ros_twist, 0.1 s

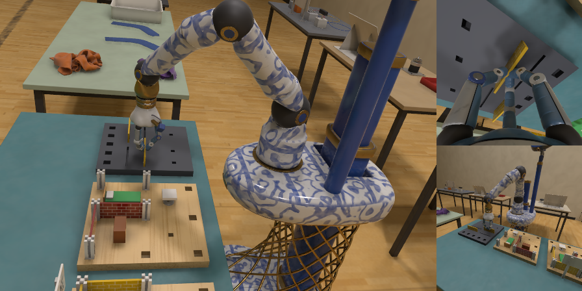R 470 -114 40, 0 0 -100, 100 0 0, 1, tips 0 -11 147, 5 4 146, -5 4 146. Base. Camera 497 920 692, -22 -83 -51, -98 17 15

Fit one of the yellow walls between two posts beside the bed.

twist: {linear: {x: 0.009, y: 0.002, z: 0.075}, angular: {x: 0.00, y: 0.00, z: 0.00}}
gripper: {position: 0.004}
thumb: {thumb_x: 0.000, thumb_y: 0.000, thumb_z: 0.000}
index: {index_x: 0.000, index_y: 0.000, index_z: 0.000}
middle: {middle_x: 0.000, middle_y: 0.000, middle_z: 0.000}
cmd_vel: {linear: {x: 0.000, y: 0.000}, angular: {z: 0.00}}
